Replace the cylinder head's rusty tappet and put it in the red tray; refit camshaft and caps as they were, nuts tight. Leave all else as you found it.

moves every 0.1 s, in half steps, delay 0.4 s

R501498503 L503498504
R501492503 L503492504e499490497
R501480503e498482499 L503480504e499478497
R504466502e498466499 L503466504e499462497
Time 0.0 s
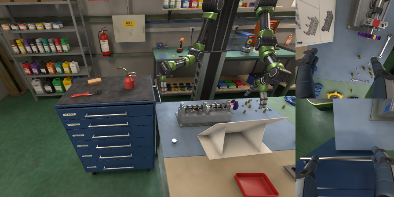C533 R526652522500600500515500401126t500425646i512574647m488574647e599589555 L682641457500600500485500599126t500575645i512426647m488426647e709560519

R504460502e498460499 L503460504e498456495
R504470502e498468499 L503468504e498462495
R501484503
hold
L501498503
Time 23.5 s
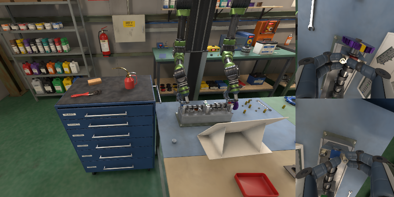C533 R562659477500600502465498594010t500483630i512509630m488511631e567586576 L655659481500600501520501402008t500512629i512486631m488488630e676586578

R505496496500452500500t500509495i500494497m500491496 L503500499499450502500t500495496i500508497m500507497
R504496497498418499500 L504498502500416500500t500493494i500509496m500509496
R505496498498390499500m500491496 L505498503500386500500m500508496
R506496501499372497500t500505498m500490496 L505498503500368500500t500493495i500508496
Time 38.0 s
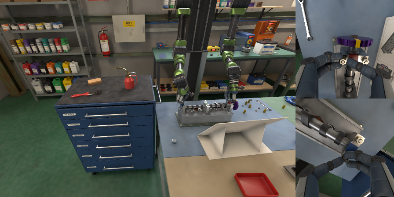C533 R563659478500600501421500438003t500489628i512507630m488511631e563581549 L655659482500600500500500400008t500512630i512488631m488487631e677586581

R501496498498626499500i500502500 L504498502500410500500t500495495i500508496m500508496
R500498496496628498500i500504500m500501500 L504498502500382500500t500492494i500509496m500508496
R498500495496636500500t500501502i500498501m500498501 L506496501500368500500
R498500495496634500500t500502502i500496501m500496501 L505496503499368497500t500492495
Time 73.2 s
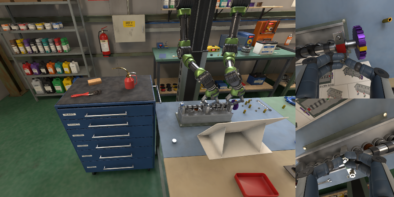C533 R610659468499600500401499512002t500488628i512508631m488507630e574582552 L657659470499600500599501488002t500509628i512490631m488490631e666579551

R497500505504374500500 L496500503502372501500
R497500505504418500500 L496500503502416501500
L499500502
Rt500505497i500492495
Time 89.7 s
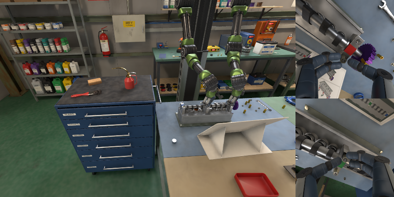C533 R609659468499600500415499448012t500485629i512512629m488517631e577577540 L657659470499600500586501551014t500516629i512483630m488486630e665573540

R504500497497620496500t500504501 L498504499496618500500t500495500i500505500
R504500497495578497500t500499500i500495500m500495500 L498502499496576500500t500496500i500500501m500505500
R503500499495534497500i500495500m500499500 L497502501497534501500t500496500i500499500m500505500
R501498498496504498500i500495500 L498500499497504501500t500495500m500499500
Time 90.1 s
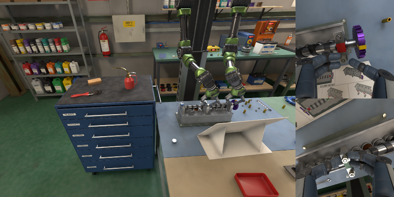C533 R609659467498600501402498522015t500484629i512515630m488517631e574583554 L657658470499600501597501477017t500518629i512483630m488484630e667580554

R504496497498486499500t500501500i500500499m500499499 L500500500499484502500m500498500
R503496499500450500500t500505498i500498499m500496498 L504500502500448500500t500499499i500502499m500502499
R504496500500412500500t500509496i500496497m500493497 L504498505500410500500t500497497i500505498m500506497
R504496502500380500500t500509494i500493496m500491495 L504498505500380500500t500494495i500507497m500509496
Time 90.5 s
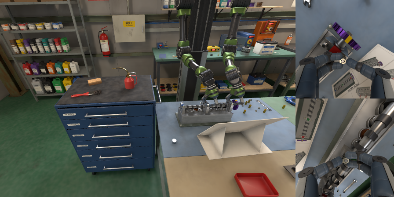C533 R609659467500600500434500575007t500486630i512509631m488512631e573584561 L656659469500600500565500424006t500511629i512487631m488490631e671583562

R504496505498364499500i500494496 L503498506500364500500t500493495i500507497
R504494505499356497500t500508495i500493496m500491495 L503496506500358500500m500507497
R503494506501354498500 L502496508501356498500t500493496
R502494508501354498500t500507496 L502496508503356499500i500506498
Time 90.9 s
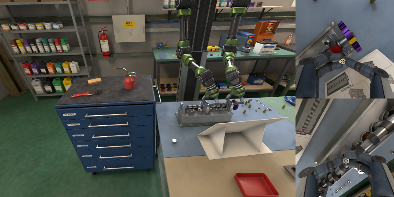C533 R610659467499600501418499558004t500488629i512508630m488512631e574584558 L657659469500600500582500442004t500510629i512487630m488490630e669582559

R502494510501354498500 L501496507503354499500
R498496508503354499500 L499498506502354501500m500506497
R497498505504358500500 L497500505502358501500
R497498505504394500500 L498500504502394501500
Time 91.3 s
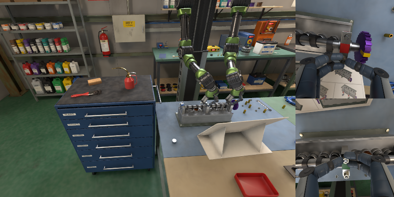C533 R610659467499600499402499480003t500489628i512507630m488511631e575580546 L657659470499600499598501521002t500509628i512488629m488493630e665577546

R497498505503442499500 L499500502502440501500
Rt500507497i500495497m500492496
Rm500491496
Rt500507496
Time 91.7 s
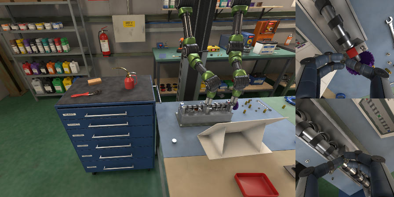C533 R610659468500600499453499412003t500489628i512506630m488511631e581573532 L656659471500600499548501588001t500509628i512488629m488493630e666570534

Rt500506496m500492496 Lt500492495i500506497
R498498504500504500500t500503498i500498498m500496498 L501500503500504500500t500495496i500505498m500503498
R500498504500512500500t500499500i500501500m500501500 L501498503500510500500t500501499i500500499m500497500
R498496504500548500500t500498500i500502500m500502500 L502496501500546500500t500507501i500496501m500492501
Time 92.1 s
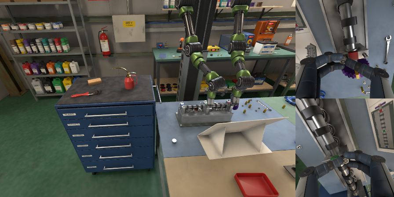C533 R610659468500600500477500403003t500489628i512507630m488511631e583570528 L656659471500600500524500597001t500509628i512488629m488493630e667569532

R499494502500592500500t500496500i500503500m500503500 L503494499499590502500t500508501m500491501
R498494499498628499500t500495500i500504500m500504500 L503494499499628502500t500508502i500496502m500492501
R500494500499644497500i500505500 L502496501500642500500t500503501i500497501m500496500
R500496500499650497500t500498500i500504500 L500496500499646497500i500499500m500499500
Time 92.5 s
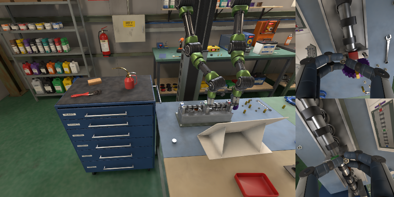C533 R610659468500600500476500403004t500489628i512507630m488512631e583570528 L656659471500600500525500597002t500510628i512488629m488492630e667569532

R503496499499650497500t500501500i500505500 L500496500499646497500
R504498497499650497500t500500501m500500499 L499498497498648499500
R504498497497650496500t500501501i500498500m500496499 L500498496498646499500t500497500i500503500m500502500
R504498497497644496500t500504500i500495500m500494499 L499500497498640499500t500495500i500505500m500505500
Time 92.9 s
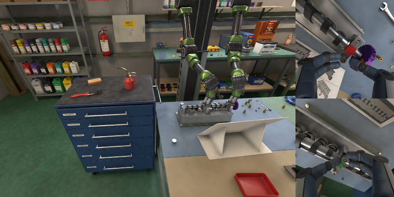C533 R609659468499600500417499444013t500484629i512512630m488516631e578576537 L657658470499600500584501555017t500518630i512484631m488484631e665573538

R504498497496636498500t500505500i500495500 L499502497497632501500t500495500
R505498496496608498500t500500501i500495500m500495500 L498504499497606501500t500495500i500502500m500505500
R503498499495564497500t500498500i500495500m500495500 L498502499496562500500t500495500i500499500m500505500
R503498499496524495500i500495500m500499500 L498502499496522500500t500495500m500505500
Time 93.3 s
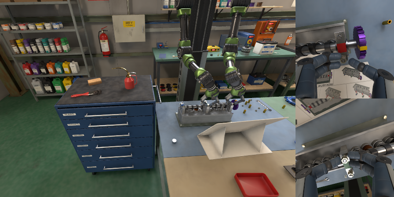C533 R609659467498600501402498517014t500484629i512515630m488516631e574582552 L657658470499600501598501481016t500517630i512484630m488484631e667579551

R504498497496500498500t500501499i500498500 L500500500497500501500t500499500m500505500
R504496497500476500500t500505498i500499499m500497498 L502500501499476502500m500506499
R504498500500438500500t500509496i500497497m500494496 L504498502499438502500t500496497i500504498m500502498
R504496502500402500500t500510494i500494496m500491495 L504498505500400500500t500493495i500506497m500504497
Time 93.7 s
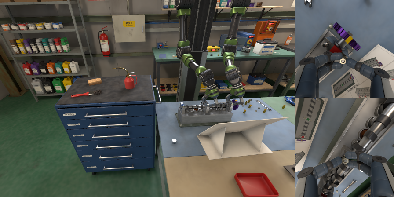C533 R609659467499600501434499575007t500485630i512508631m488511632e574584560 L656659469501600500566500424006t500510630i512486631m488490631e670583562

R504496502498374499500 L504498505500374500500t500492495i500507497
R504494505499362497500t500507496 L503496506500362500500t500492495m500505496
R503494506501356498500 L502496508500356500500t500491495i500508496m500506496
R502494508501354498500m500491495 L502496508500354500500i500509496
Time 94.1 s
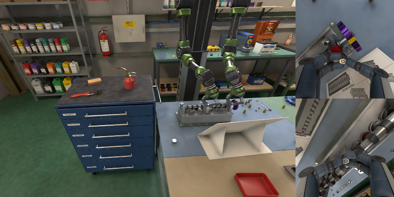C533 R610659467499600501420499561003t500489628i512507630m488511631e573584560 L657659469500600500580500439004t500509630i512486631m488492631e670583561

R500494509501354498500 L501496507503354499500
R500496509501354498500 L500496509503356499500
R498496508503354499500 L497498505502356501500
R496496507503366499500t500505497i500497498m500494497 L497498505502366501500t500494496i500506497m500504497
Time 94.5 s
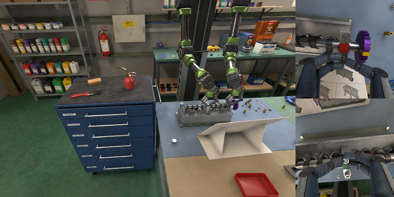C533 R610659467499600499401499484002t500489628i512506630m488511631e575581549 L657659470499600499599501517002t500508629i512486631m488492630e666578548

R497496505503412499500t500502499i500499499m500498499 L498498504502412501500t500498499i500502499m500501499
R497496505502472501500t500499500i500501500m500501500 L499498502502470501500t500501500i500499500m500499500
R498496504502546501500t500497500i500502500m500502500 L500496500500544500500t500502500i500498500m500497500
R497494501500602500500t500496500i500503500m500503500 L501494498500600500500t500504500i500496500m500496500
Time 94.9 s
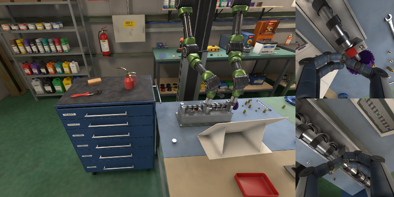C533 R610659468500600499449499414002t500489628i512506630m488511631e579574534 L657659471500600499552501585002t500508629i512486631m488492630e666571536

R498494499500636500500t500496500i500504500m500504500 L501494498500634500500t500505499i500495500m500494500
R498494499498648499500t500498500i500505500m500504499 L501494498500644500500t500507499i500497500m500494500
R500496500499650497500 L500498500500646500500t500505500i500501500
R503496499499650497500m500501500 L501498498498646499500i500503500
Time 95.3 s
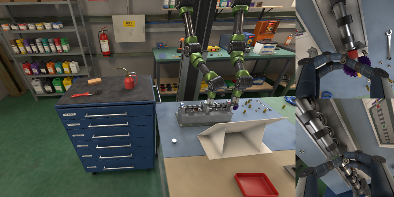C533 R610659468500600500459500409005t500487628i512507630m488513632e582571530 L657659471500600500542500591006t500511629i512484631m488491630e667570533

R504496497499650497500t500501500 L501498498498648499500t500500501
R504498497498648499500t500498502i500496501m500495500 L499498497498646499500t500496500i500504500m500504500
R504500497496640498500 L499500497498638499500t500495500i500505500
R504500497495632497500t500498501m500494499 L497504496498630499500t500495500i500505500m500504500
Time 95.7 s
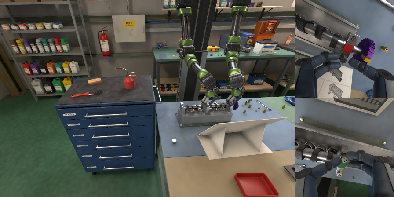C533 R609659468499600500405499470012t500484628i512512630m488516631e576578542 L657658470499600500596501529017t500517629i512482631m488485630e665575542

R504498497496596495500i500495500m500494500 L498504499496594500500t500495500i500505500m500505500
R503498499496552495500i500495500m500495500 Lt500495500i500499499
R503498499496514498500t500502499i500499499m500499499 L500502500497512501500t500495500i500498500m500505500
R504498497498496499500t500505497i500498498m500498497 L500502500499494502500t500501500i500498500m500505500
